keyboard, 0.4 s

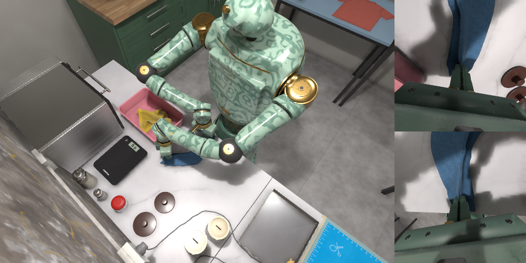R 42 987 522, 10 99 -10, -84 14 53, 3. L -138 987 424, 1 99 -15, 7 -15 -99, 3. Base. Camera 1026, 0 87 49, 100 0 0

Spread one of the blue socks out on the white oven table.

R> a6 f13 w11 k1 l1 L> a6 f13 w12 k1 z3
